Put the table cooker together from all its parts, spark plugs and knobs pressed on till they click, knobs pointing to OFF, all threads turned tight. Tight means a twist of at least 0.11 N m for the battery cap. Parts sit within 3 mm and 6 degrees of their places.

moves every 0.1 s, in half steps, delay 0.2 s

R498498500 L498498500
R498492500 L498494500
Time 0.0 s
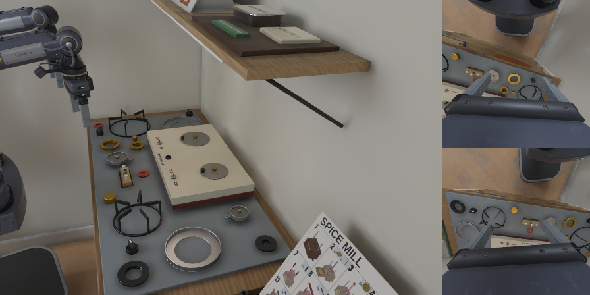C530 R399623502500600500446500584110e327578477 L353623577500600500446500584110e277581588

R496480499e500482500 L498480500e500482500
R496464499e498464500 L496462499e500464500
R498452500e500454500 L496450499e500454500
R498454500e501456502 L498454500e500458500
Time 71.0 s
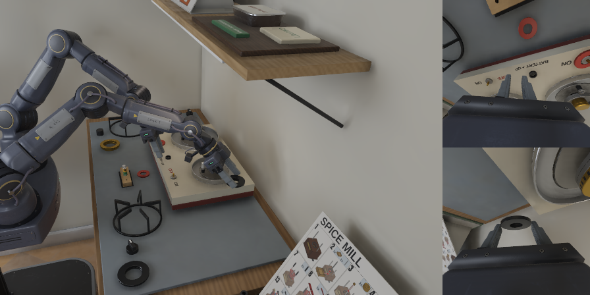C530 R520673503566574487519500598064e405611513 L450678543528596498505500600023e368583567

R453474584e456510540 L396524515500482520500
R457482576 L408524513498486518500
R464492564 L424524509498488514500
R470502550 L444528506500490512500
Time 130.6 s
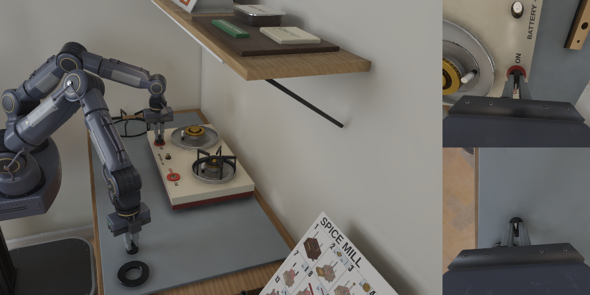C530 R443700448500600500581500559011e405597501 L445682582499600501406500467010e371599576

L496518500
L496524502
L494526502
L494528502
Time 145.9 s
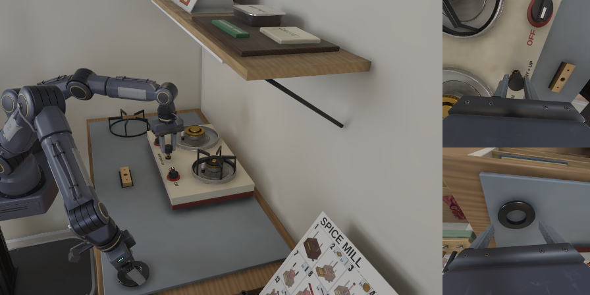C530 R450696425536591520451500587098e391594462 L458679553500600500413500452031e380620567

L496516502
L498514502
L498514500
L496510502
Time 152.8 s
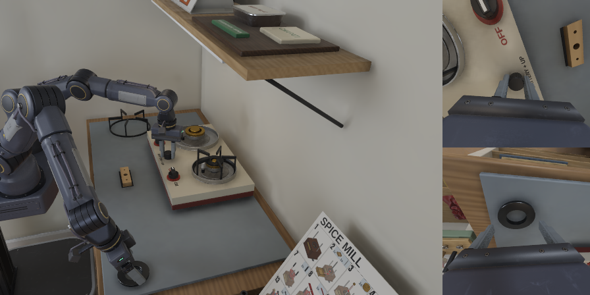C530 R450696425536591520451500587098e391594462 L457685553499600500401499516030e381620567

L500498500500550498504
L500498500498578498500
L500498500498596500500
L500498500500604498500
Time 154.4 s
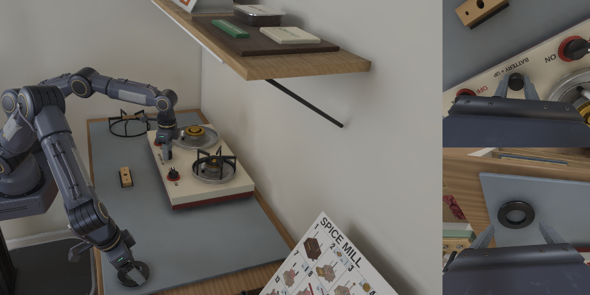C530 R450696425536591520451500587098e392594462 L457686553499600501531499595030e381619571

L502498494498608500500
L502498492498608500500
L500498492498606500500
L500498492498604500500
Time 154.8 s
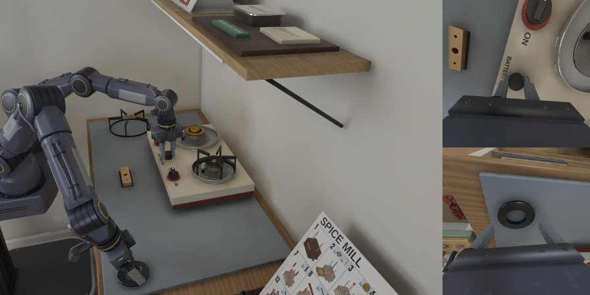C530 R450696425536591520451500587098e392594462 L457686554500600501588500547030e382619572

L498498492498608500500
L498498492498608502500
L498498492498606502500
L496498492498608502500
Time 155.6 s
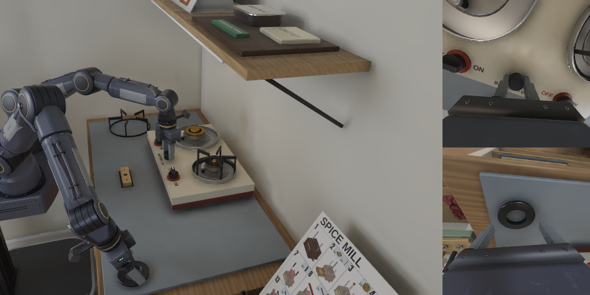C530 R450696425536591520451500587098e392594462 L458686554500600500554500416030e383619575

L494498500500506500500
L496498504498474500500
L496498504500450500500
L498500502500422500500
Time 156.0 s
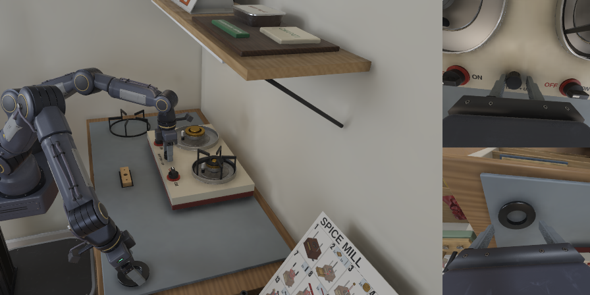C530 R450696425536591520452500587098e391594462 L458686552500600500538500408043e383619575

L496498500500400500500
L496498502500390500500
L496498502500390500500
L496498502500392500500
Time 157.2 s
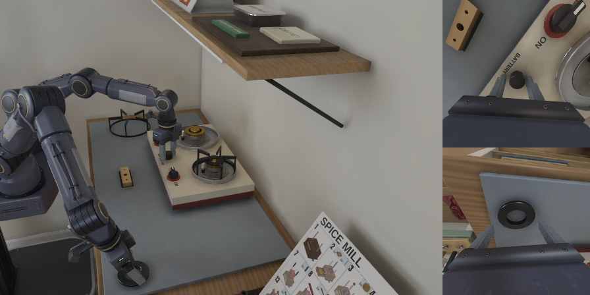C530 R450696425536591520451500587098e391594462 L458686553500600500552500585043e382620571

L496498502500390500500
L498498502500388500500
L498500500500390500500
L498498502500392498500
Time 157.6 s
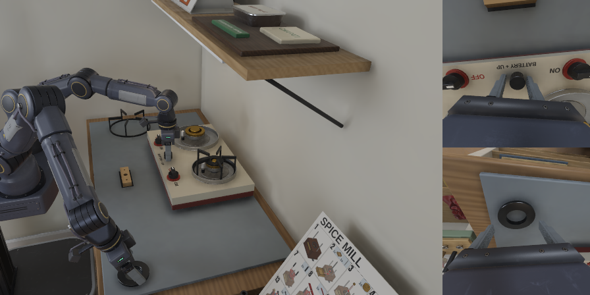C530 R450696425536591520451500587098e391594462 L458686553500600500475500597043e381620570

L496498502500396498481
L496498502500412498500
L498498502500432500500
L498498500498458500500
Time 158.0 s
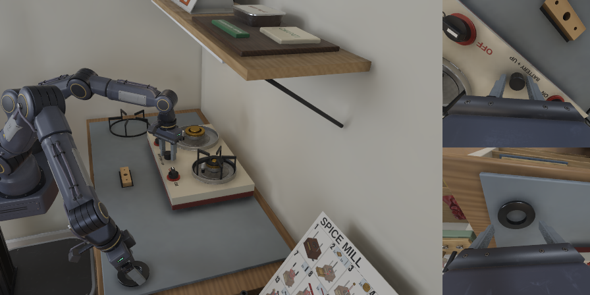C530 R450696425536591520451500587098e391594462 L458686553500600500414500552043e381620568

L500498498498482500500
hold
L498498500500500498493
L498498500500500498504
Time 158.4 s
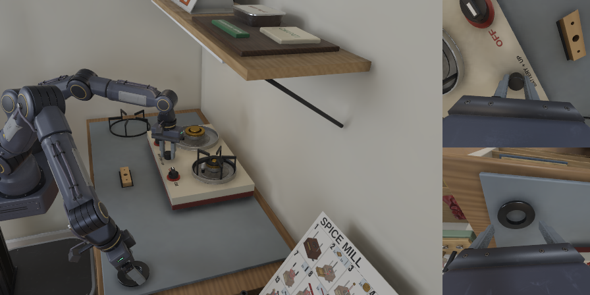C530 R450696425536591520451500587098e391594462 L457686553499600500404499528031e381620568

hold
hold
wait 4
L500498498498526500500
L500498498498554500500
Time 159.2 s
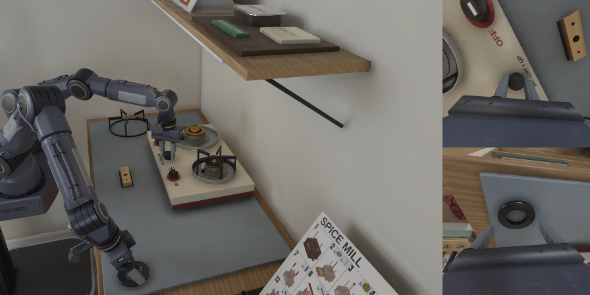C530 R450696425536591520451500587098e391594462 L457686553500600500404500527031e381620568

L500498498498582498500
L500498498498602500500e500504500
L500498498500612500500
L500498498500610498500
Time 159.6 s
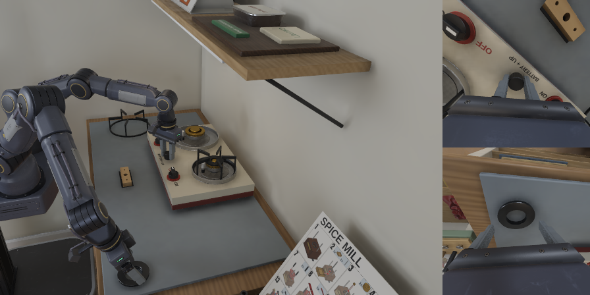C530 R450696425536591520451500587098e391594462 L457686553500600500423500564031e381620569

L500498498498584500500
L500498498498558500500
L500498498500544498500
L502498496500540498500
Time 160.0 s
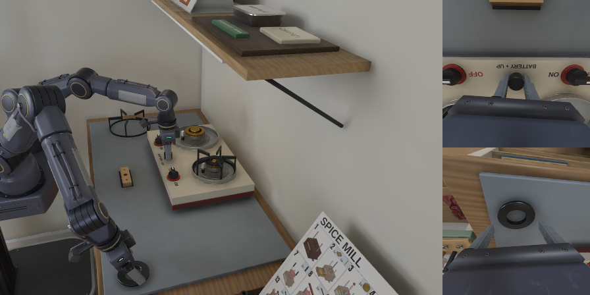C530 R450696425536591520451500587098e392594462 L457686553499600500480500598031e381619569

L502498496498540498500
L502498496498544498500
L502498496500570498500
L502498496498596498500
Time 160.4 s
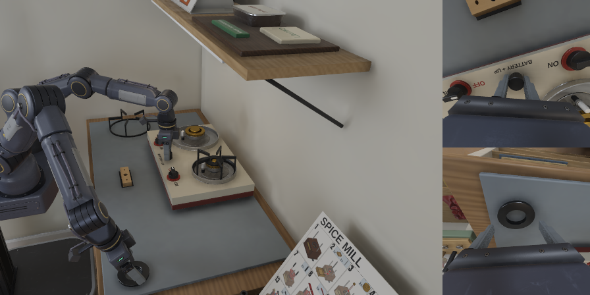C530 R450696425536591520451500587098e392594462 L457686553499600500508500600031e381619570

L500498496498612500500
L500498494498614500500
L500498494498614500500
L500498494498610500500
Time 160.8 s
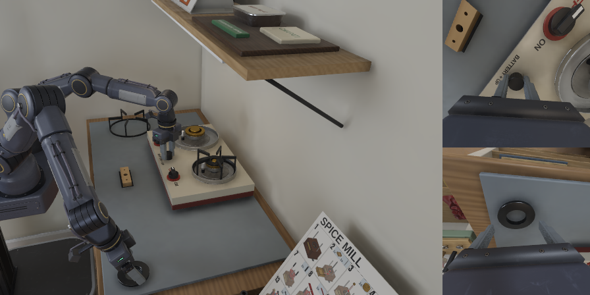C530 R450696425536591520451500587098e392594462 L457686554499600501568500574031e382619571

L500498494498590500500
L500498494498562500500
L498498494498550500500
L498498494498546500500
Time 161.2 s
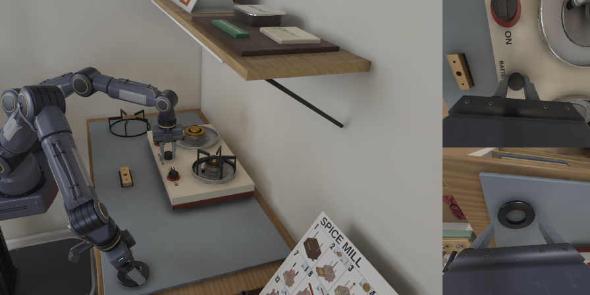C530 R450696425536591520451500587098e392594462 L458686554500600501599500514031e382619573

L498498492498546500500
L498498492498544500500
L498498492498546500500
L498498492498546500500
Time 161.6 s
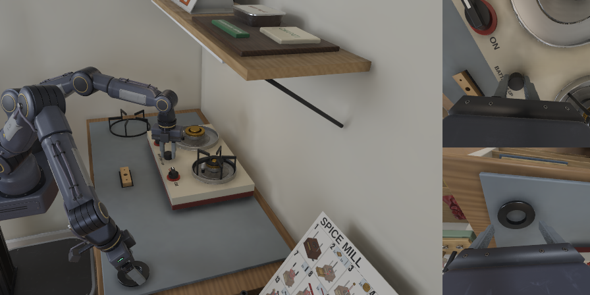C530 R450696425536591520451500587098e392594462 L458686554500600501598500482031e382619574

L498498494498546500500
L498498494498546500500
L496498494498544502500
L496498494498544502500
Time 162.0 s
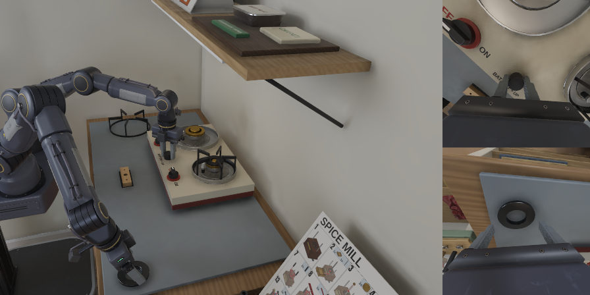C530 R450696425536591520451500587098e392594462 L458686554500600501588500453031e382619574

L496498494498546500500
L496498494498546500500
L496498494500546502500
L496498494500546500500
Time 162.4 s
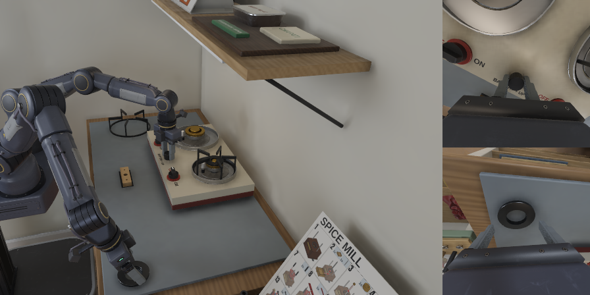C530 R450696425536591520451500587098e392594462 L458686554500600501569500428031e382619575

L496498494498546500500
L496498494498544502500
L496498502500498500500
hold
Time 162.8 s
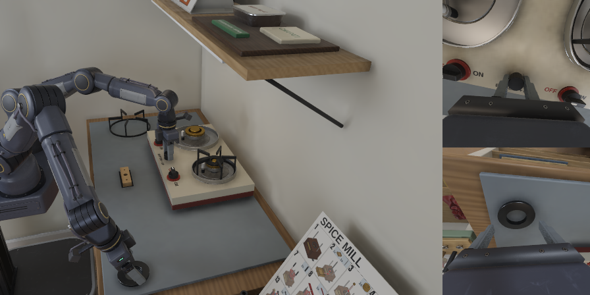C530 R450696425536591520451500587098e392594462 L458686553500600500544500410031e383619576

hold
hold
hold
L496498500500504500500
L496498500500508500500
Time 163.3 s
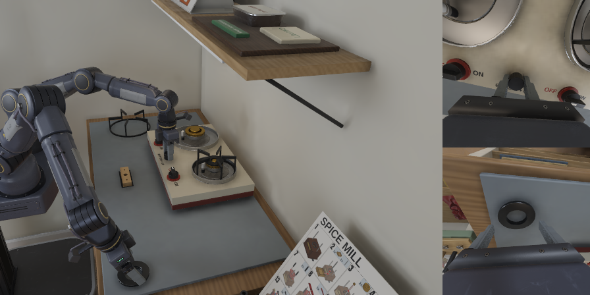C530 R450696425536591520452500587098e391594462 L458686553500600500548500413031e383619576

L496498500500510500500
L496498500500510500500
L496498502500508500500
hold
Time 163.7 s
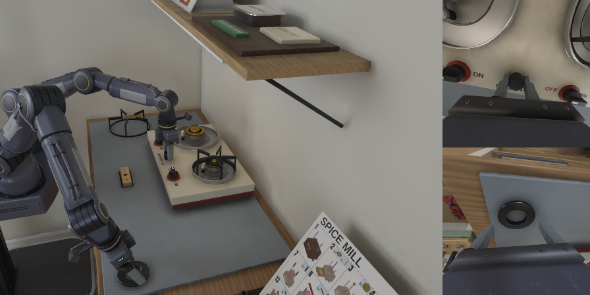C530 R450696425536591520451500587098e391594462 L458686553500600500545500410031e383619576

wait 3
R496500502 L496498502500502500513
R494504502
R494510502
R496514502
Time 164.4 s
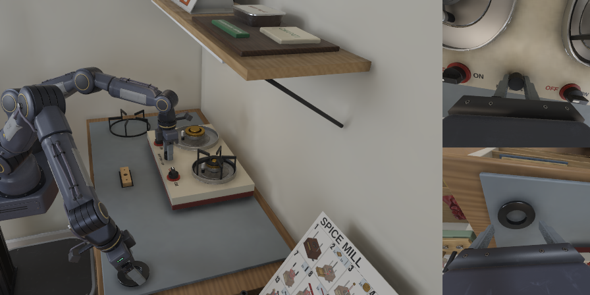C530 R450697425536591520451500587098e391594462 L458686553500600500542500409031e383619576

R496516502 L498498500
R496514500
R498510500 L498490502
R498504502498500500480 L496480502
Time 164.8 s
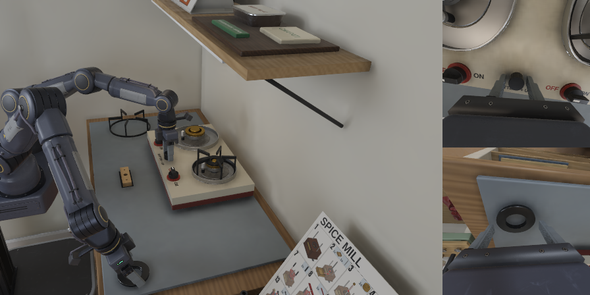C530 R450700425536591520451500587098e392595461 L458686554500600500542500409044e383619576

R498500502 L496462504500496500500
R498498502500500500500 L492448506500492500478
L486448516500476500500
L478456526498460502500
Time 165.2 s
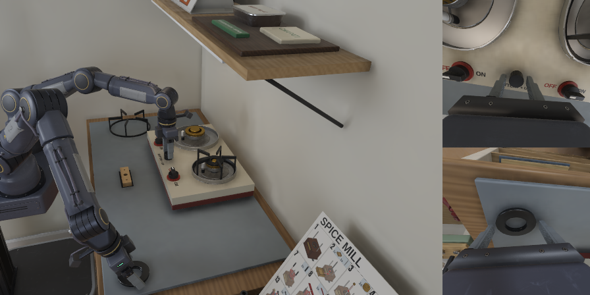C530 R450701425536591519451500587092e393596461 L458682554500600500543500410044e382618576

L469468536496446504500
R498498502500500500491 L465476541496436504500
L465484543496434504500
L465488543494432504500
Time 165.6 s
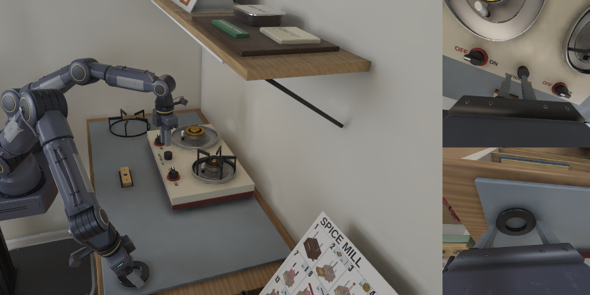C530 R450701425536591520451500587085e393596461 L454673558499600499565500424022e379610580

R498490502 L465492541494432504500
R498480502 L465494541494432502500
R500464510 L465496543494432500500
R502454526 L465498545494432500500e464460515
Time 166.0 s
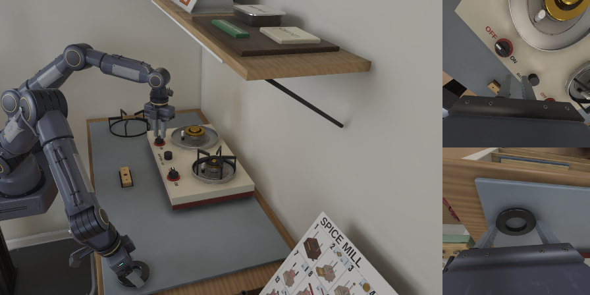C530 R450701426535591520451500587085e393596461 L447671567498600494593500464022e373599587

R507450550 L467500543494432500500
R511454572 L467500543494432500500
R515458590 L467500543494432500500
R516460600 L467500543494432498500
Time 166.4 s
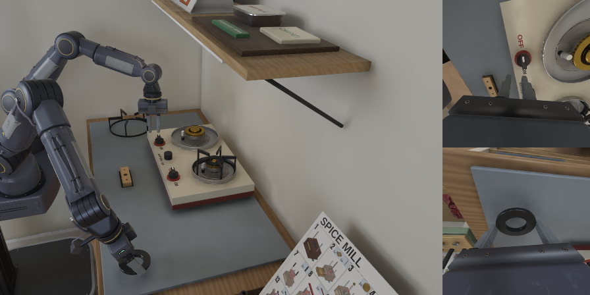C530 R451693431536591520452500587085e389590465 L441671576502599490599500514022e365590592

R518462606 L467502543496432496500
R518462608e479470548 L467504545496430496500
R518464608 L467504545496430496500
R518468608 L469504546496432496500
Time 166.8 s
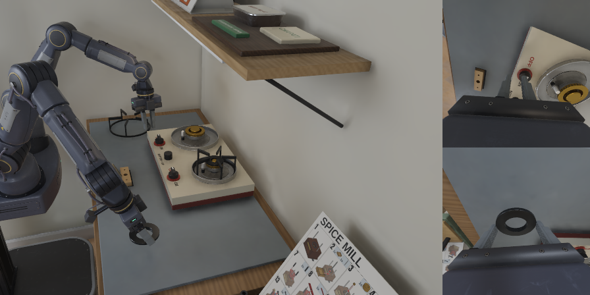C530 R455685451535591519452500587085e383582474 L435671585509599488580500560022e356583594

R518470606 L469504546498434496500
R518470608 L469504548498432494500e470482482
R518470606 L467506547498432494500
R518470606 L467506547500432494500
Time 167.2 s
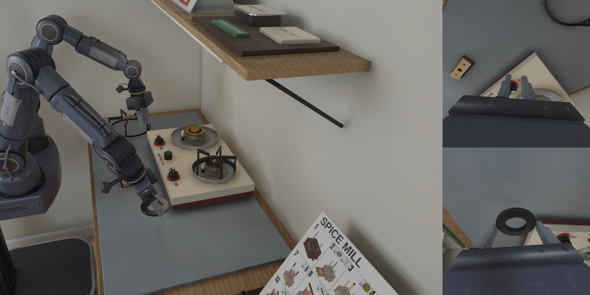C530 R459678474535591520452500587085e379577483 L428672595517598492541500591022e349578594

R518472606 L467506547500432494500
R518472610e501498558 L465506549500430494500
R518472606e503502562 L467506549502432494500
R518474606 L465508547502432496500
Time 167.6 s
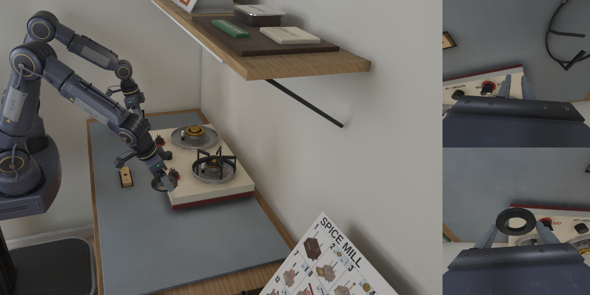C530 R464673496535591520452500587085e378575493 L422674605523597502492500600022e343575589

R518474606 L465508547502432496500
R518474608 L463508549504432496500
R518476608 L463508549506434496500e517518444
R518478610 L463510547506432496500
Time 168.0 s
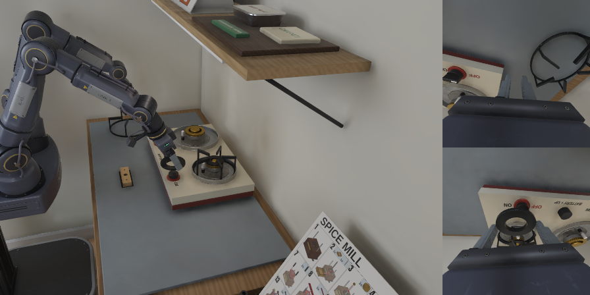C530 R468667519535591519452500587085e378576506 L415676616523596515444500583022e342575582

R518480608 L463510545506432496500
R518480610502500498500 L461512545506432498500
R518482606e513534566 L465512541504440498500
R520484608 L469514536504448498500
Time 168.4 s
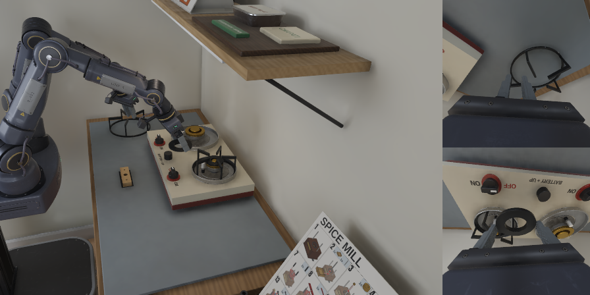C530 R473663542535592520452500587085e380580519 L408678626515595528411500546022e346579571

R520488612 L474514530504458500500
R518492610 L480512522504468500500
R518498606 L488512514502480500500
R518506602 L492510508500488500500
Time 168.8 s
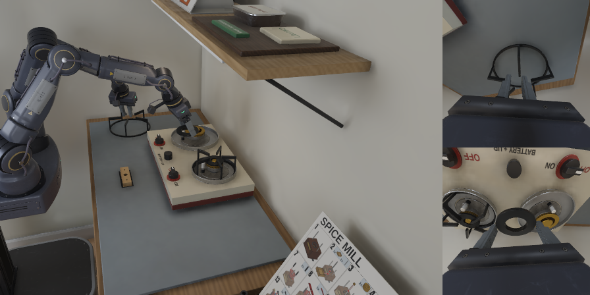C530 R477660565536591520452500588085e383588532 L402681633503594535400500509022e352585565

R517518592 L494506502
R513526574
R507530550 L498498498
R503534532
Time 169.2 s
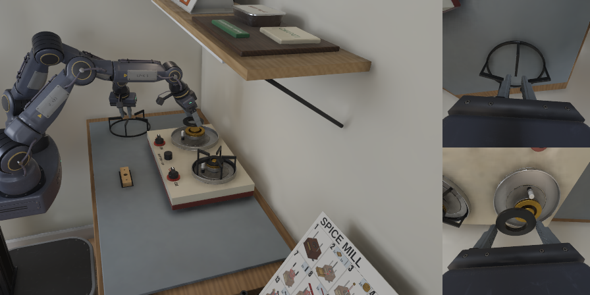C530 R482662587536591520452500588085e389601543 L400683636499594535400500498022e355588564

R502526514
R500518504
R498506500
hold
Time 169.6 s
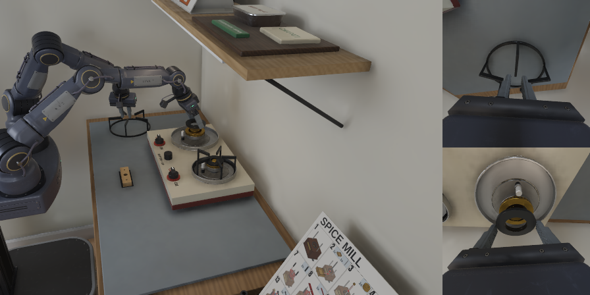C530 R483669595536591520452500588085e392609547 L400683636499594535400500499022e355588564

hold
R498498498
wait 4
R498498496 L500498498
hold
hold
